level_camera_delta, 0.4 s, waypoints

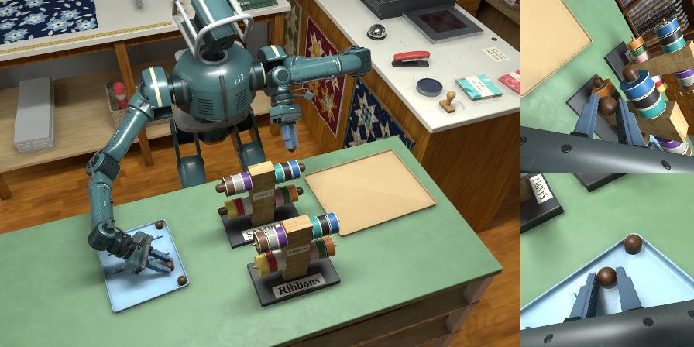R -280 1199 760, 77 64 -3, -3 0 -100, 25. L 91 993 1052, 20 70 -69, -55 -50 -67, 25. Base. Camera 1219, 0 73 69, 100 1 0

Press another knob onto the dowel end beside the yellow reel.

R500494500500500500490 L500500500500500500490 B500500500
